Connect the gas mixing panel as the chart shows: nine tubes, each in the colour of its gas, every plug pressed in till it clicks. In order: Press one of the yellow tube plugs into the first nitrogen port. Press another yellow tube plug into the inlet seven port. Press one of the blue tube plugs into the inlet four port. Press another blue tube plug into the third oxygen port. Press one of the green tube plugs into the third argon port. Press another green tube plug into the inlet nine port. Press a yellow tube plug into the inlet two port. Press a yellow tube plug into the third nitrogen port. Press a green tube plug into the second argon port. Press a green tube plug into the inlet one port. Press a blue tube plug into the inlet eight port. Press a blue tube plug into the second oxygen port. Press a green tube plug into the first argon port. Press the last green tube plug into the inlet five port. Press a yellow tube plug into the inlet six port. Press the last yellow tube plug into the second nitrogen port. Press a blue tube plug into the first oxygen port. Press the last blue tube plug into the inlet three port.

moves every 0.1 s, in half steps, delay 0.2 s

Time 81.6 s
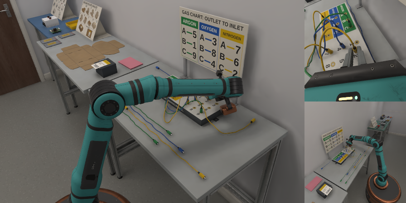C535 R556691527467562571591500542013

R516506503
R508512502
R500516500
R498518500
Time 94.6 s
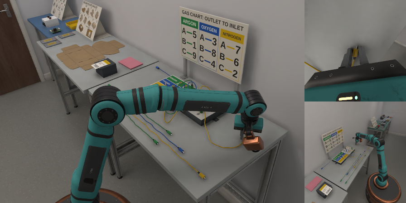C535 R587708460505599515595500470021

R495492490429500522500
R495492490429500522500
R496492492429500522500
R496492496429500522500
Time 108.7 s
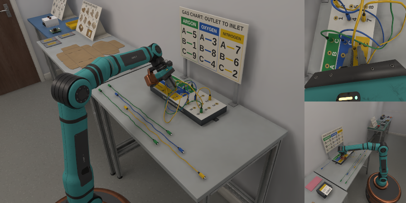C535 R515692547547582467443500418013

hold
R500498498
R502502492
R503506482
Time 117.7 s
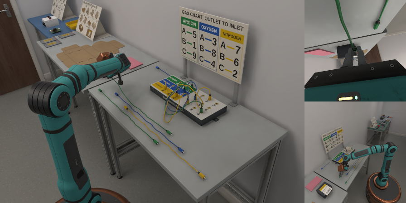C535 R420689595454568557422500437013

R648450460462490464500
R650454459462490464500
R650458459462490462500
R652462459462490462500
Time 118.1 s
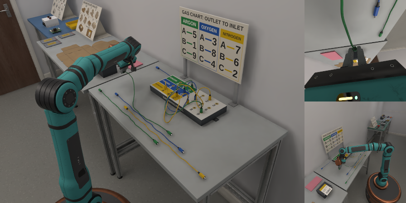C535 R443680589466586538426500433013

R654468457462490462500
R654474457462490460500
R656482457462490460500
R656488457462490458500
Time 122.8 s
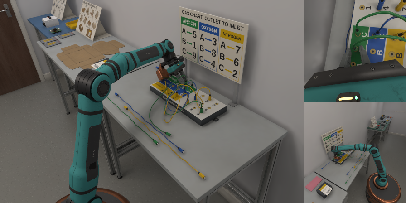C535 R532696567545583468443499418026

R500426496506516506500
R498404492508524508500
R493400480513538513500
R486412461519554517500
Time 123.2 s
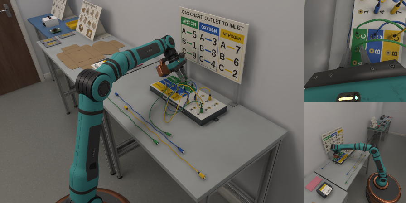C535 R532689567542585467438500421026

R480436439525568521500
R475462421529576520500
R471480412533580520500
R469490408535582516500
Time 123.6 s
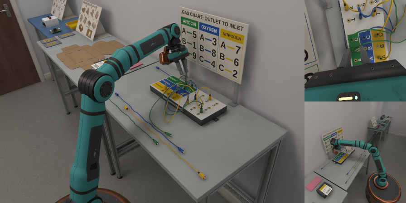C535 R530676561523592468417501444026

R471492408539582512500
R471494408540582506500
R471494408540582502500
R471496408540582496500
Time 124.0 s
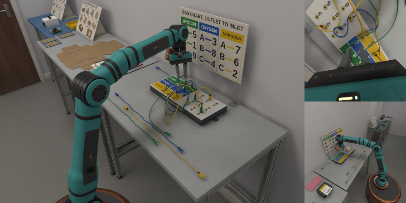C535 R525674546503598482401501488026

R473500407538582492500
R473502407537582488500
R473506405535580482500
R471508406535580478500
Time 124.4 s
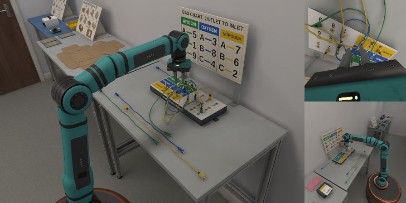C535 R520674531502600503406500535026

R470510404530580472500
R470512404526582470500
R470514404522582467500
R470518404520582465500
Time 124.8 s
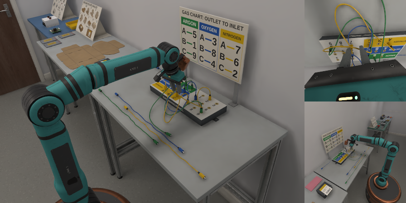C535 R515676515519596518433500574026

R470520402514580461500
R470522402510580459500
R470524402504582460500
R468524404500582458500
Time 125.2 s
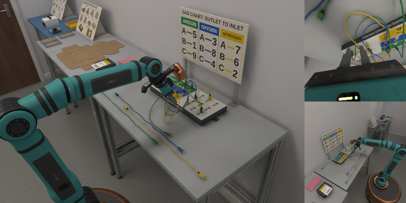C535 R511680499545588512474500597026

R468526404494582458500
R469528408490582459500
R473536421486578463500
R481550445484572467500
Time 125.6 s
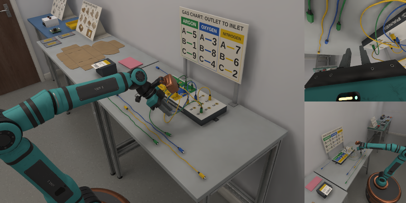C535 R505685483564576486522500598026

R488554469484560473500
R493548488485544481500
R496532496489528489500
R498514498492514494500
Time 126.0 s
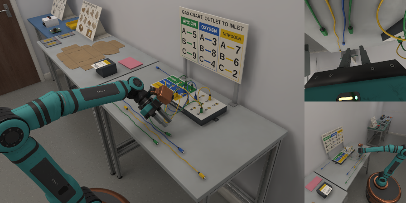C535 R502693474565562455557499582026

R498504498
hold
hold
hold
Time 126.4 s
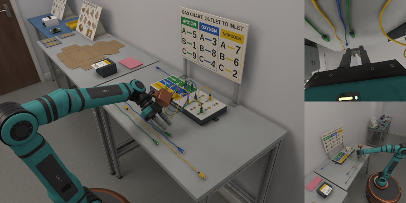C535 R502696474563557447564500576026

hold
hold
R498498500
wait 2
R500516500
R498532500
R498542500
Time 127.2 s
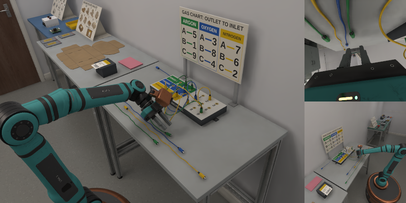C535 R502696474562557447564500576026

R498542498502498500500
R498534498
R500528498500498500494
R502516504500500500500
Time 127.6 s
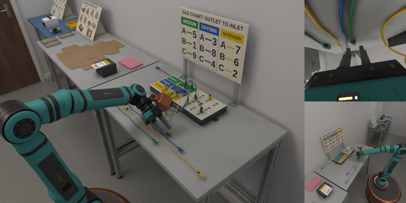C535 R502703474563557447564500577026

R504508506
R504506506
R502508502
R500506500
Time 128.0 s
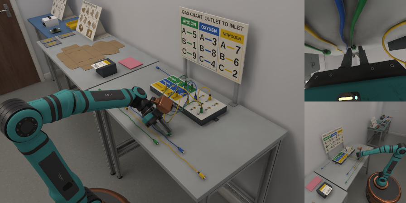C535 R503706475563558448564500577020

hold
hold
R498498500500500500480
hold
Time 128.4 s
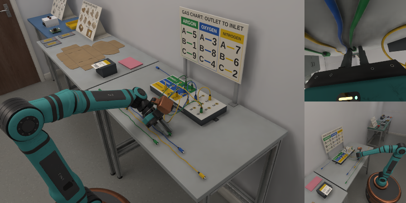C535 R503707475563558448564500577020

hold
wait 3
R498468498502500502500
R500436498506500506500
R504406506511502511500
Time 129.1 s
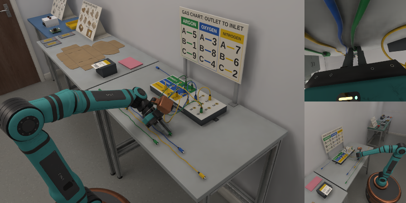C535 R503707475563558447564500577013

R515396517517504519500
R537402546524508529500
R558410571532510538500
R575424592541510544500
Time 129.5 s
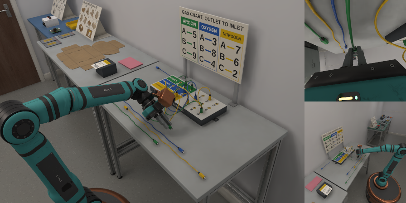C535 R504695476559564450565500576013

R582430602545510548500
R584438605547510547500
R584446607549510547500
R584456607549510545500
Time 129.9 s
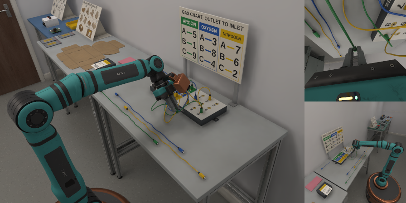C535 R515682489538585463569500572013

R584466607551510545500
R584476607551512545500
R584484607551512545500
R582492607553512545500
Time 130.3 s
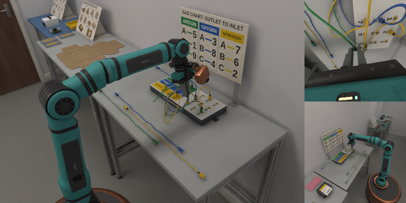C535 R529674507512598487573500568013

R580502606553512543500
R576522600552512541500
R567542588550510537500
R546566562542508530500
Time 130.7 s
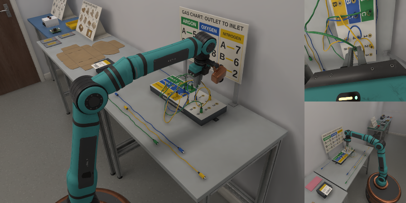C535 R543672526486598516578500563013

R524580535531508522500
R505578512519506515500
R498564502513504509500
R496540500
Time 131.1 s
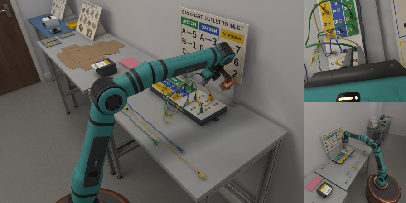C535 R553681537470587540581500559013

hold
hold
hold
hold
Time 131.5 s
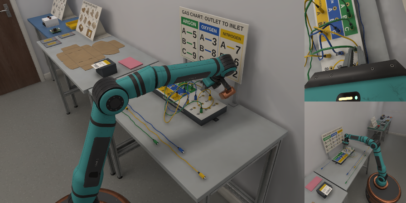C535 R553690538468583546582500558013

R498508498
R498518496
R498524496
R498522498
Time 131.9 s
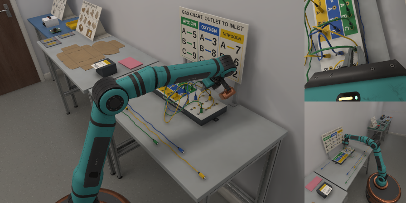C535 R553691538468583546582500558013

R498522498
R498522500
R498522498
R498524500
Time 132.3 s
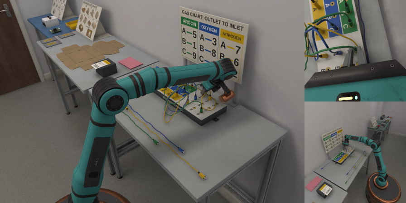C535 R553695538468583546582500558013

hold
R498516500
hold
hold
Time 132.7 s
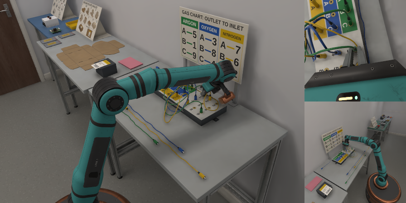C535 R553696538468582547582499558013

R498504500
R498496500
R498494500
hold
hold
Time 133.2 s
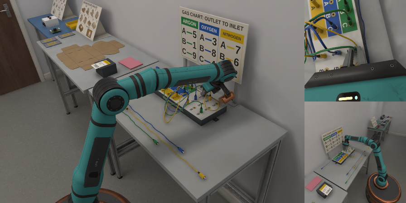C535 R553696538467583546582500558013

R498494500500500498513
hold
hold
hold
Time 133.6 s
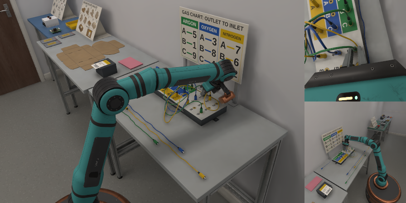C535 R553696538468583545582500558025

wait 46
R498492498
R498466498498500498500
R498436498494500496500
R494406492490500493500
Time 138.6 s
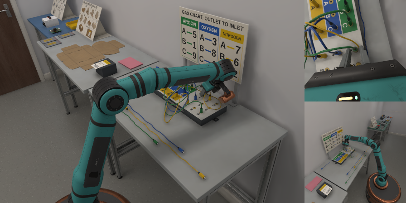C535 R553696538468583545582500558026

R489394481485500489500
R475406447475500481500
R461428410464500474500
R449454379454500469500
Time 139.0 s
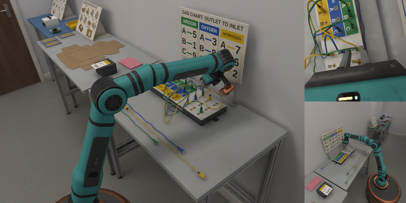C535 R552683536471586541582500558026

R442474359450500465500
R437490349448500463500
R437498347446500461500
R435504347446500461500
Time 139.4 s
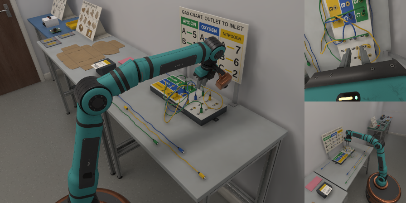C535 R545674520486597520582500558026

R437510347444498461500
R435518347444498461500
R437524349446498461500
R437530351446500461500
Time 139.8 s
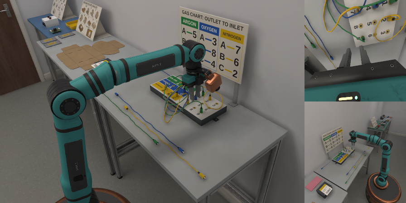C535 R535675495507599491582500558026

R438536353448500463500
R436540353448500463500
R438544359448500463500
R447556383452500465500
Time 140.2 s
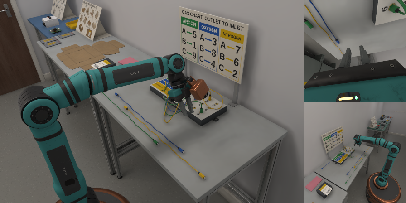C535 R525679470528588462582500558026

R461570416456498470500
R477570451467498478500
R489560477477500485500
R493536490487500491500
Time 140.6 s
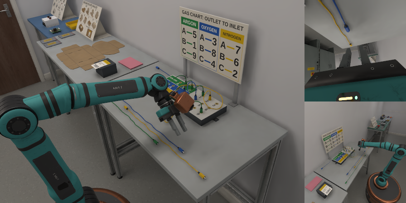C535 R516688450543567440581499558026

R496518498
hold
hold
hold
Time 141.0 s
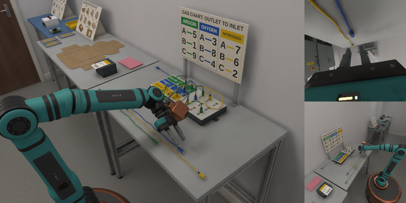C535 R514696447548557434581500558026

hold
R498516498
R498536498500502500500
R498550498
R498550498
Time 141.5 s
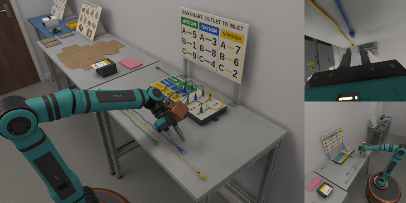C535 R514696447548557434581500559026

R498540498
R498530498
R498518500
hold
